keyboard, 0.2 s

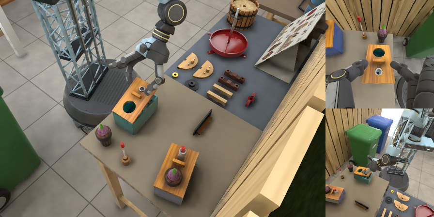R -69 724 620, -41 76 -51, -80 -3 60, 60, tips 0 -44 176, 30 122 160, 0 40 178, -30 122 159. Camera 901, 2 82 58, 100 -2 0

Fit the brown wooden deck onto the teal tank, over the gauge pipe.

> a5 f13 s6 x7
